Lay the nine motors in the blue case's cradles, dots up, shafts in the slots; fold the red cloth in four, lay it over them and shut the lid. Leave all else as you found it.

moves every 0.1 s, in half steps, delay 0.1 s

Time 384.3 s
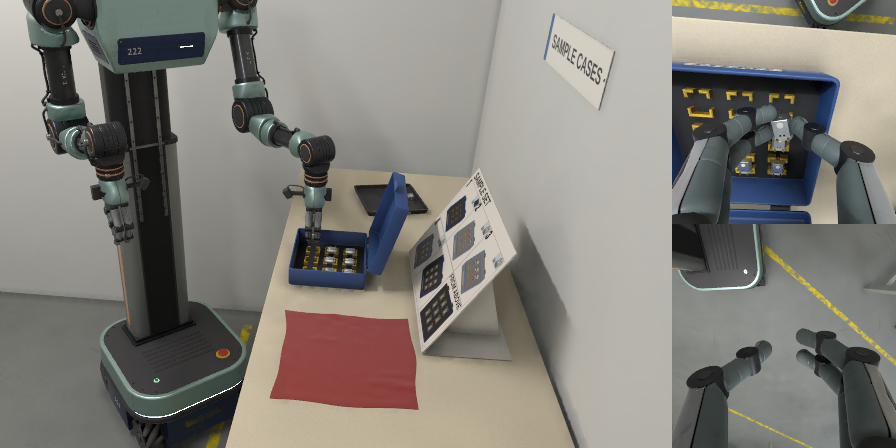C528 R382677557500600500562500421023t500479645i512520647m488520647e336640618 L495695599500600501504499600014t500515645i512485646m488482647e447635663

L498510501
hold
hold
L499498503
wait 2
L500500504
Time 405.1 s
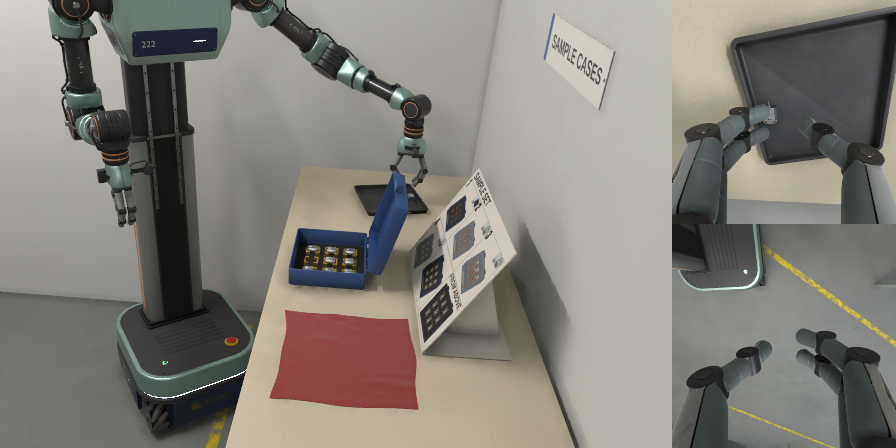C528 R378677578500600500554500416023t500479645i512520647m488520647e337640643 L566690687500600500400500499028t500523646i512478646m488478646e499609725

L504526507
L499514503
L496504502
hold
hold
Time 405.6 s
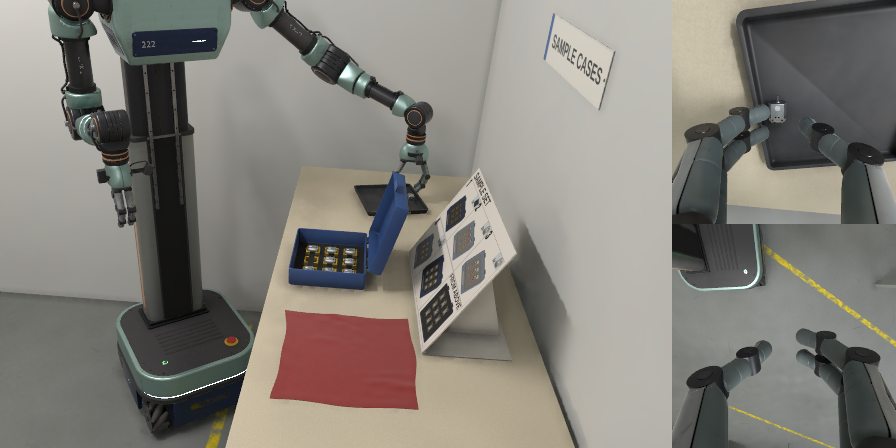C528 R378677578500600500554500416023t500479645i512520647m488520647e337640643 L568696690500600500400500494028t500523645i512478646m488478646e499611720

L498508501
L498518501500498500500
L499522498498496501500
L499516498
L493508499499498498500
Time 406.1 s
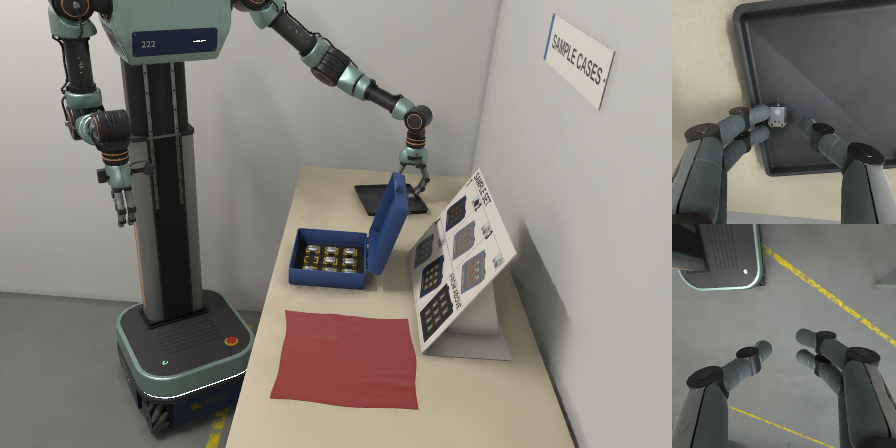C528 R378677578500600500554500416023t500479645i512520647m488520647e337640643 L568699690500600500400500493028t500523645i512478646m488478646e499612717

L487500502
L486498503
L487496500
L486496498
L488498499
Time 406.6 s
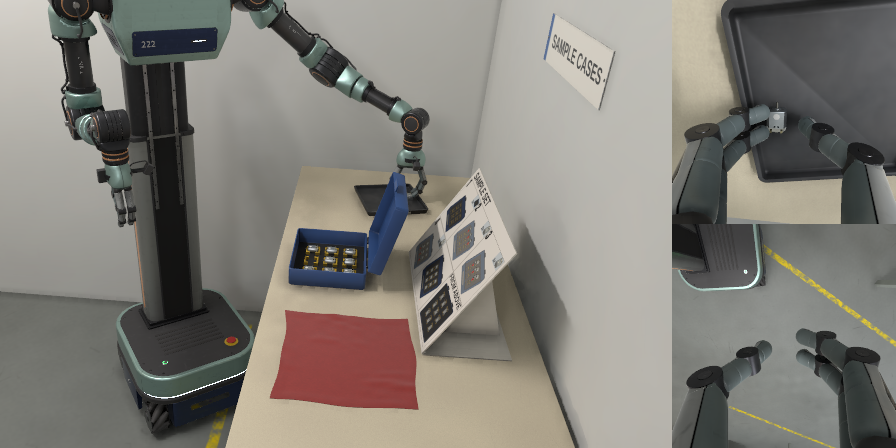C528 R378677578500600500554500416023t500479645i512520647m488520647e337640643 L566701690500600500400500492028t500523645i512478646m488478646e498613719

hold
L503498501
L505500502
L504500500
L503502501
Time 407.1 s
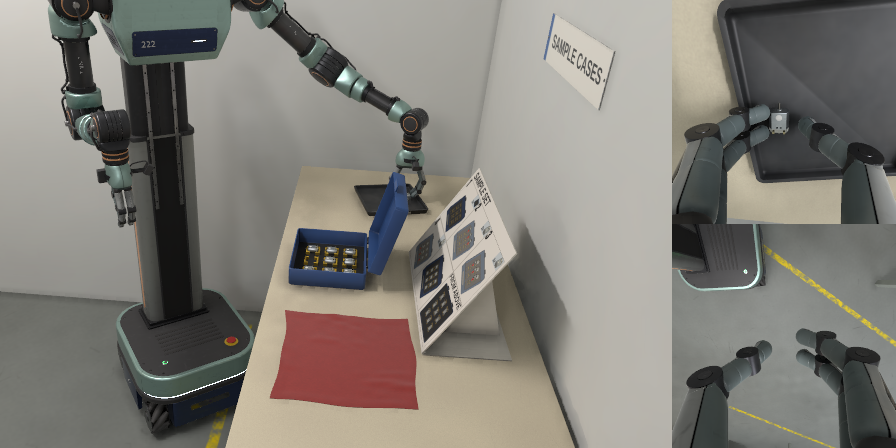C528 R378677578500600500554500416023t500479645i512520647m488520647e337640643 L566701690500600499400500492028t500523645i512478646m488478646e498613719

L500504500
L498506501
L498506501
L498504501
hold
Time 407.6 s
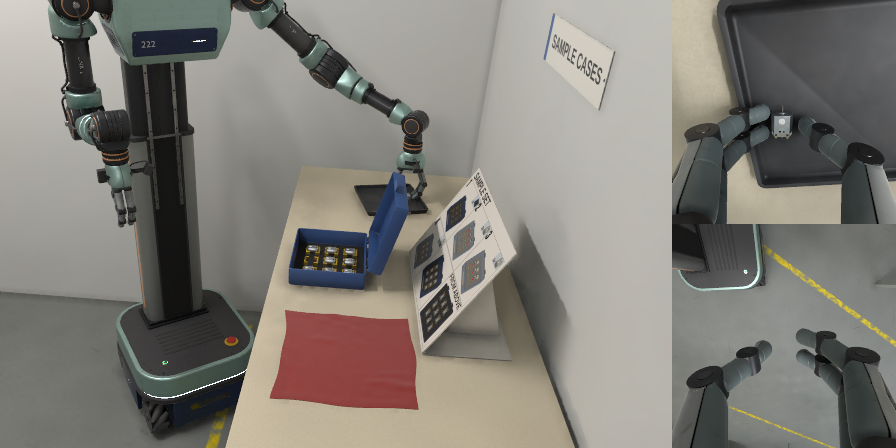C528 R378677578500600500554500416023t500479645i512520647m488520647e337640643 L567703690500600500400500492028t500523645i512478646m488478646e498613717

hold
Lm500499501
Lt500496500i500504500m500503501
Lt500495500i500505500m500504500
Lt500495500m500505500
Lt500495500i500505500m500505500
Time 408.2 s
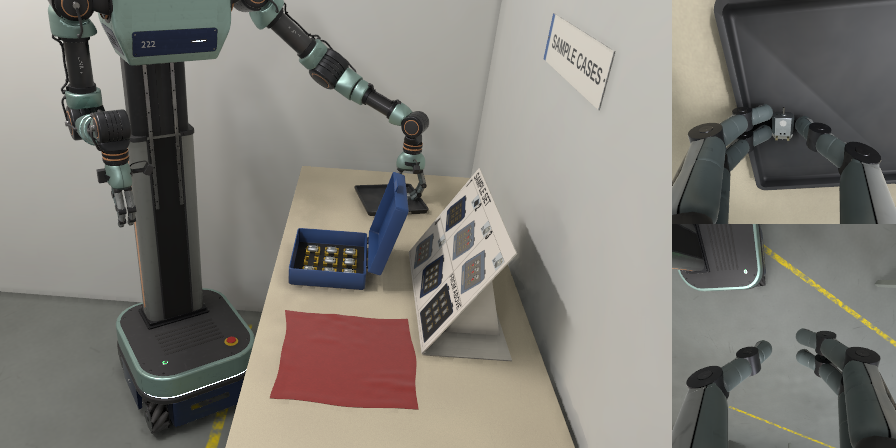C528 R378677578500600500554500416023t500479645i512520647m488520647e337640643 L567704690500600500400500492021t500519645i512482647m488481647e498613716

Lt500499500i500505500m500505500
Lt500499500i500501500m500501500
Lt500495498i500502499m500503499
Lt500492497i500504498m500504498
hold
Lt500492497i500505498m500506498
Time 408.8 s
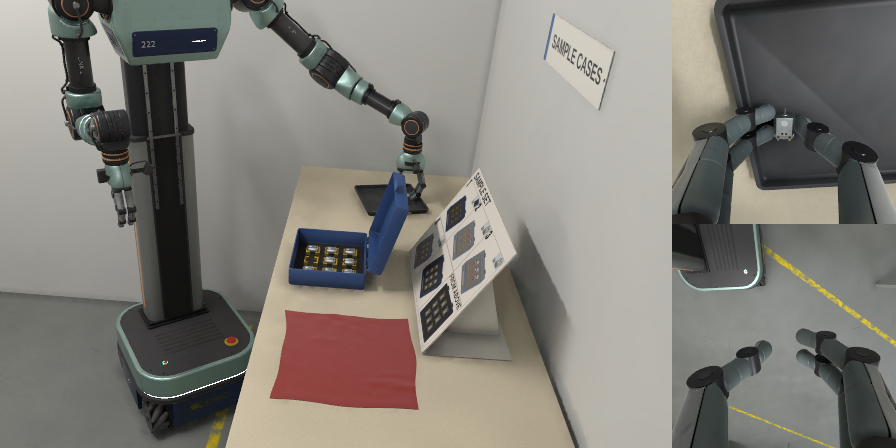C528 R378677578500600500554500416023t500479645i512520647m488520647e337640643 L567704690500600500400500492017t500518646i512483647m488483647e498613716

L496494500
L496482500t500493498
L497468499
L492452493500506500500
L482442478500512500500
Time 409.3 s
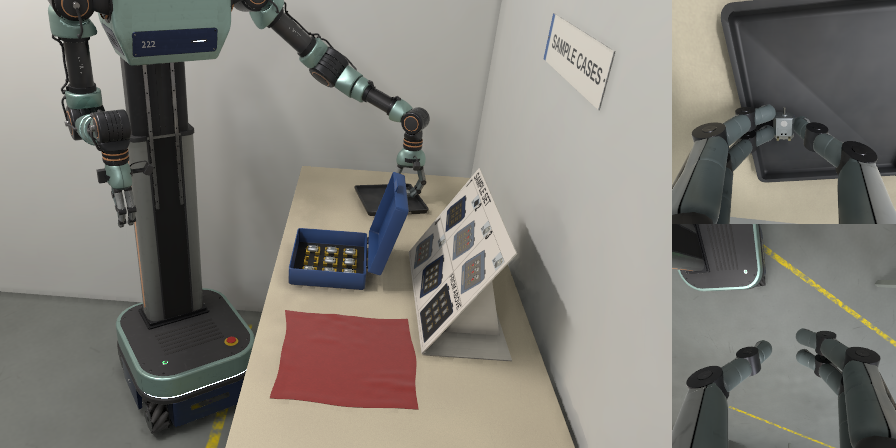C528 R378677578500600500554500416023t500479645i512520647m488520647e337640643 L566699689500600500400500493017t500517645i512484646m488484647e498613719

L463446453500522500500
L448458432500532500500
L438470415500540500500
L434480408501542502500
L433488406501544502500
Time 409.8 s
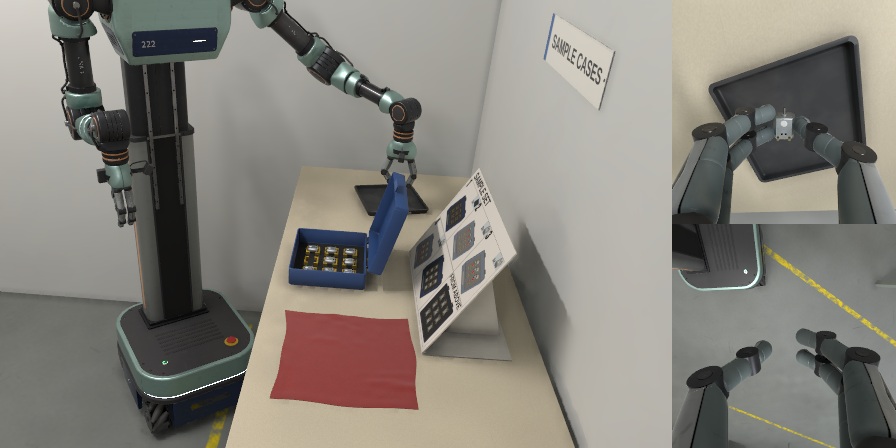C528 R378677578500600500554500416023t500479645i512520647m488520647e337640643 L555689673501600500402501519017t500517645i512484646m488484647e496613725

L434492408500544500500
L433494410498544501500
L432494409498544501500
L431494405500544500500
L433496406500542500500
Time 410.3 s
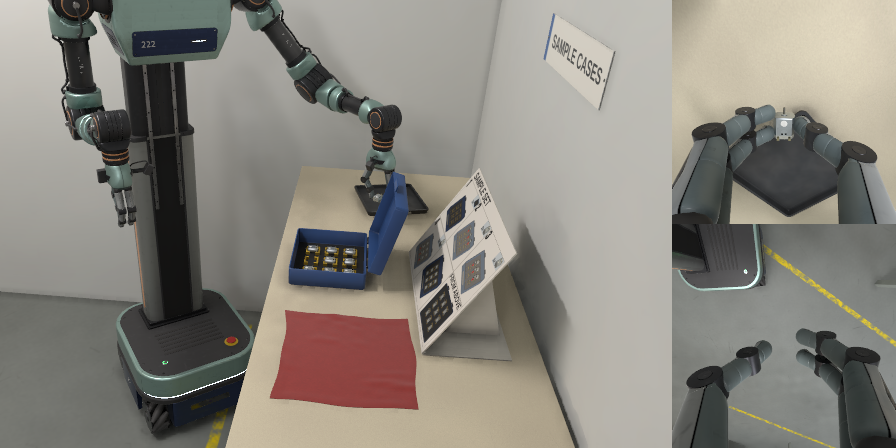C528 R378677578500600500554500416023t500479645i512520647m488520647e337640643 L538688649500600499417500556017t500517645i512484646m488484647e488624711

L431496407500544500500
L432496409500544500500
L432496409500544500500
L434496408500544500500
L434496408500544500500
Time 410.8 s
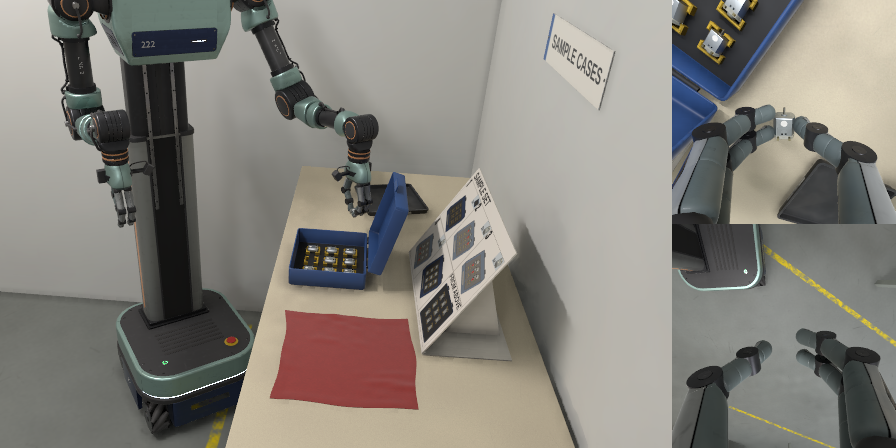C528 R378677578500600500554500416023t500479645i512520647m488520647e337640643 L521687624500600500446500584017t500517645i512484646m488484647e475631690

L431498407500544500500
L432500409500542500500
L431502407499544498500
L438506415499540498500
L444512423500538500500
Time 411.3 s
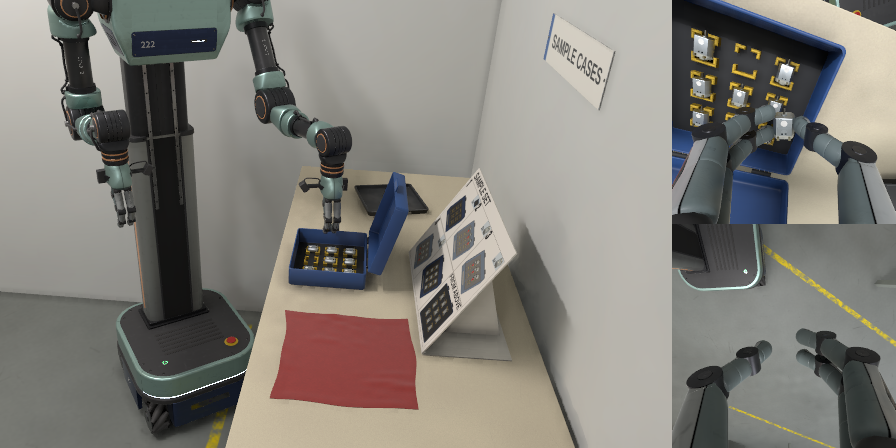C528 R378677578500600500554500416023t500479645i512520647m488520647e337640643 L503688599500600500483500599017t500517645i512484646m488484647e462629668

L453522436498530501500
L466532454498522501500
L480534477498512501500
L494526492
L497514499499502498500
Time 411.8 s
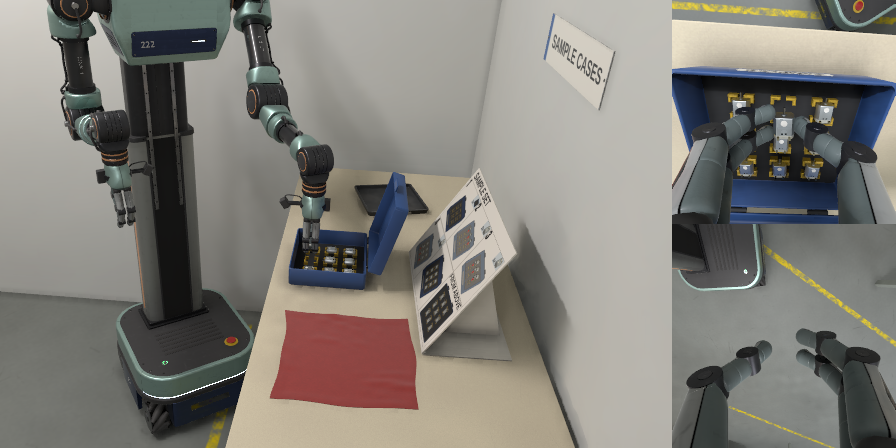C528 R378677578500600500554500416023t500479645i512520647m488520647e337640643 L494695586499600500504500600017t500517645i512484646m488484647e458623656

hold
hold
hold
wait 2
L502498504
L503498505
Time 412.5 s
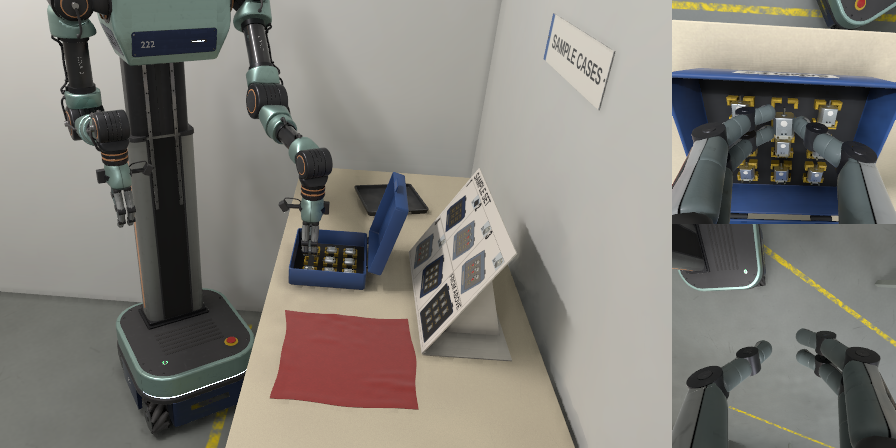C528 R378677578500600500554500416023t500479645i512520647m488520647e337640643 L494696586500600500505500600017t500517645i512484646m488484647e458623655

hold
hold
hold
L496508500500504500500
L495518498500506500500
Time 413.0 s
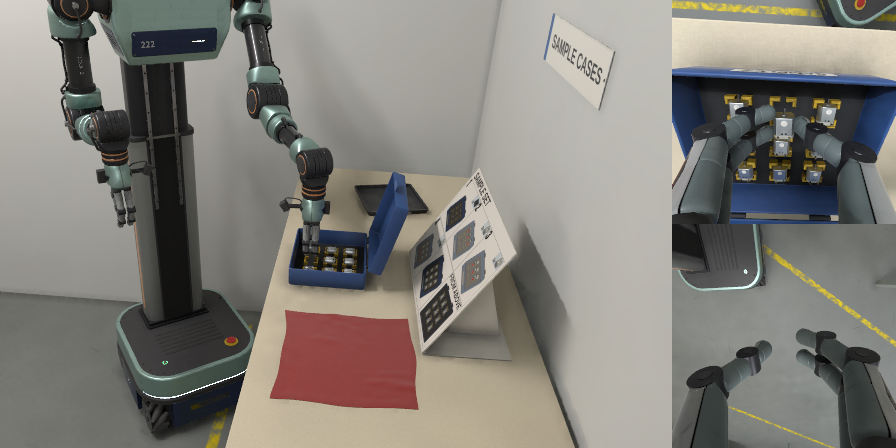C528 R378677578500600500554500416023t500479645i512520647m488520647e337640643 L495697586500600500505500600017t500517645i512484646m488484647e458623656

L496518500
L498514501
L499510503
L499508503
hold
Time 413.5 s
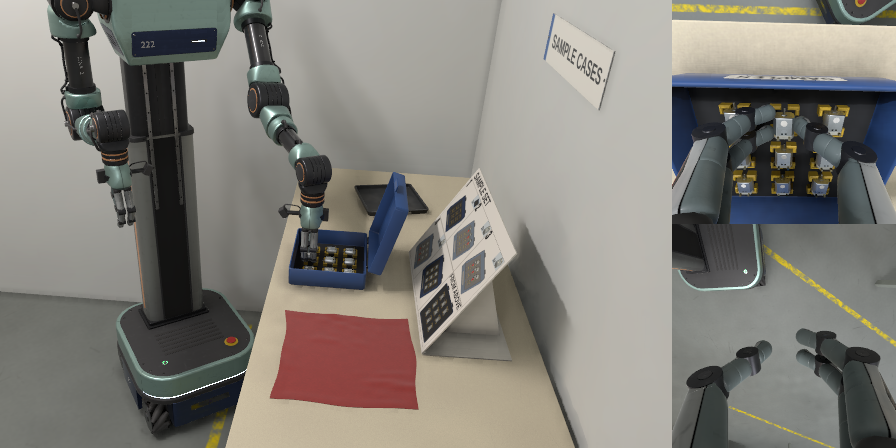C528 R378677578500600500554500416023t500479645i512520647m488520647e337640643 L494701586500600500507500600017t500517645i512484646m488484647e459622654

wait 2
Rt500497500i500503500m500503500 Lt500497499i500503499m500503499
Lt500499500i500501500m500501500
Rt500498500i500502500m500502500 Lt500502500i500498500m500498500
Lt500503500i500497500m500497500
Lt500504500i500496500m500496500
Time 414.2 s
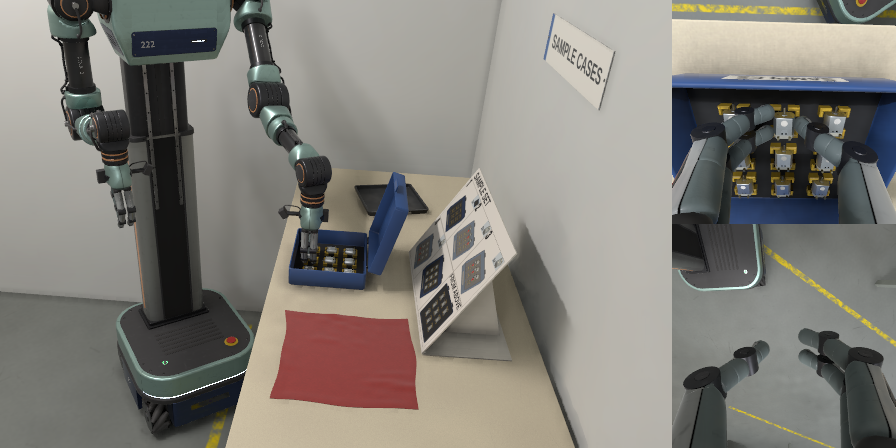C528 R378677578500600500554500416028t500477646i512522647m488522647e337640643 L494702586500600500507500600020t500519646i512482647m488482647e459622654

Lt500504500i500496500m500496500
hold
hold
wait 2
R500498500 L498490501
R504498498 L498478501
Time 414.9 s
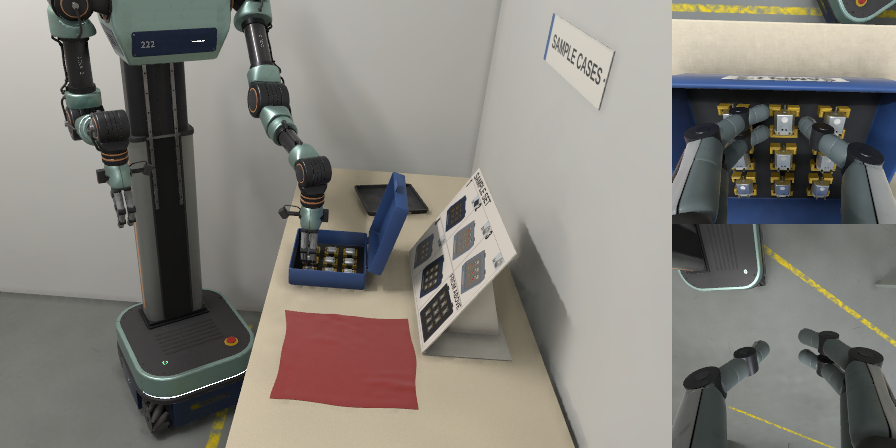C528 R378677578500600500554500416028t500477646i512522647m488522647e337640643 L494702586500600500507500600028t500523646i512478647m488478647e459622654

R513500489 L499468503
R527504473 L499466503500498500500
R543506456 L498466501500488500500
R557506440 L496462497500478500500
R568506430 L494460496500466500500
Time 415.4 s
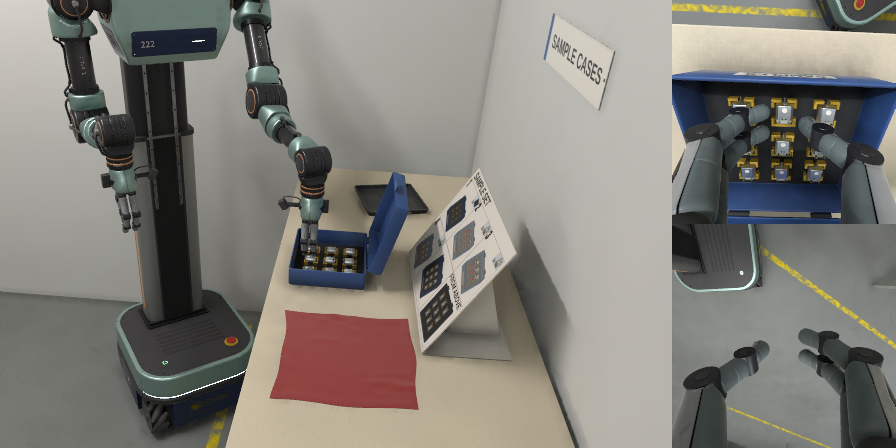C528 R383678573500600500554500416028t500477646i512522647m488522647e343640638 L494694586500600500504500600028t500523646i512478647m488478647e457623655

R571506427 L494458496501454502500
R567504433 L492460497501448502500
R560502441 L491462495498448501500
R550502448 L491468495500454500500
R541500457497502499500 L494474496500462500500
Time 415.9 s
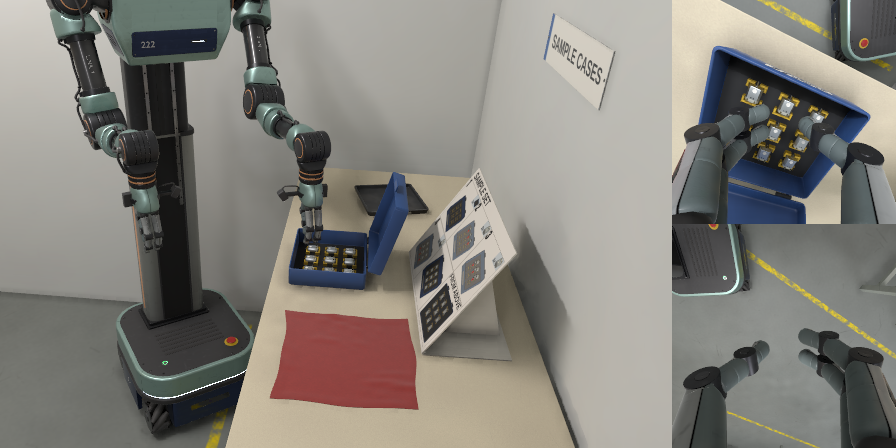C528 R401680554499600501554501416028t500477646i512522647m488522647e359636620 L492684584500600500464500593028t500523646i512478647m488478647e455623655

R529498472 L495482498500476500500
R513498489 L498490501500488500500
hold
hold
hold
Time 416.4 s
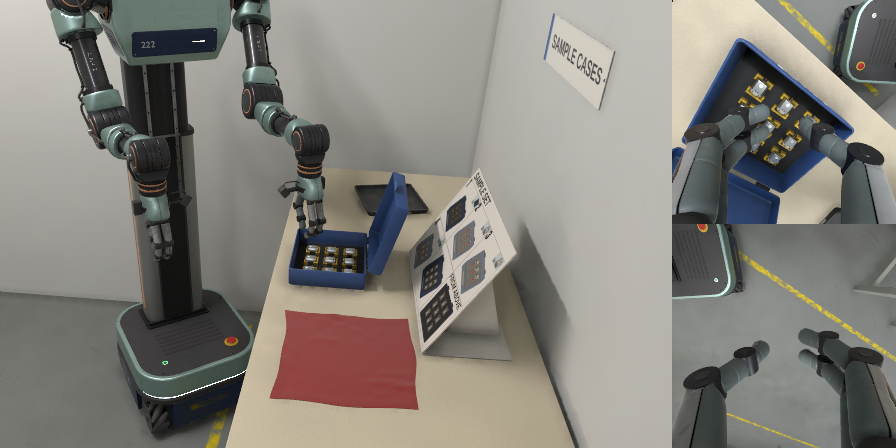C528 R408681548500600500553500415028t500477646i512522647m488522647e364632614 L492681583500600500446500584028t500523646i512478647m488478647e455623654

L499498503
hold
hold
R499496503
hold
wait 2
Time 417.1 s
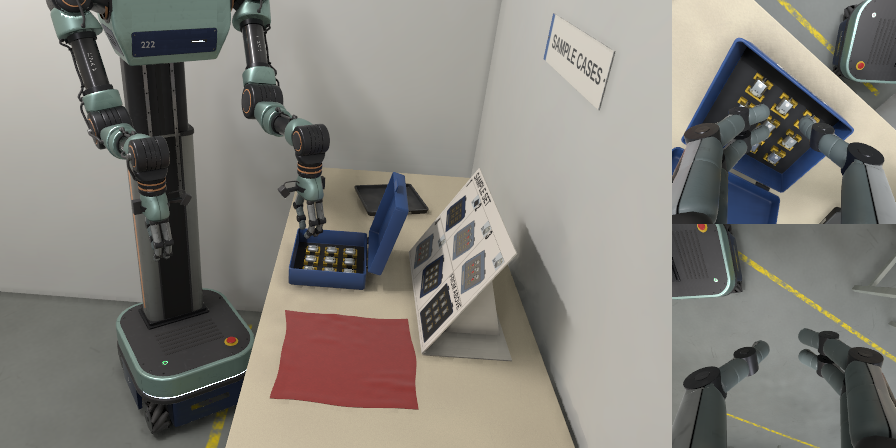C528 R408681548500600500553500415028t500477646i512522647m488522647e364632614 L492681584500600500446500584028t500523646i512478647m488478647e455623654

B501499501
B503496504
B507491508
B511486513
B515481518
B519476522
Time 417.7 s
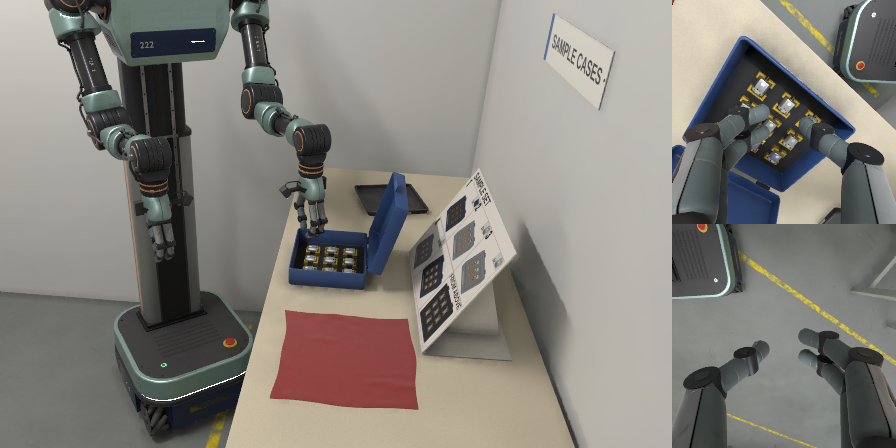C528 R410680545500600500555500417028t500477646i512522647m488522647e364632610 L493681583499600500445500583028t500523646i512478647m488478647e454623652

B523472526
B527468530
B530464535
B533461537
B537456542
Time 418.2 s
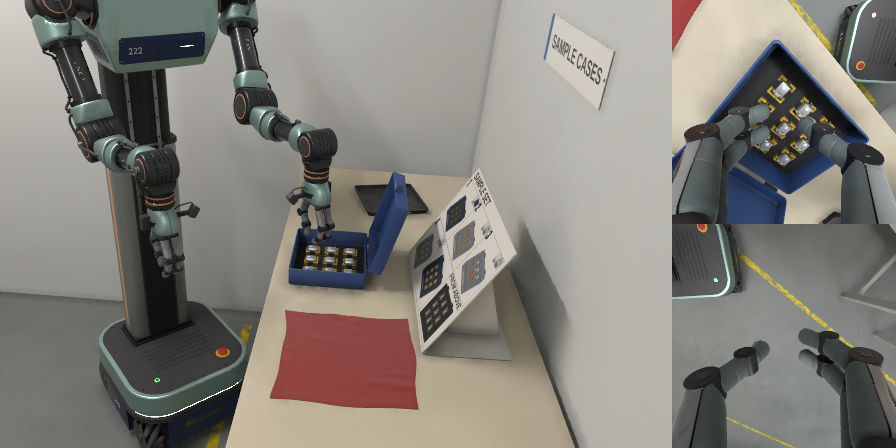C528 R418680529500600500563500423028t500477646i512522647m488522647e366632589 L497681575500600500437500577028t500523646i512478647m488478647e451623641

B538454543
B541451547
B543450548
R499498503 B546447551
B548445554
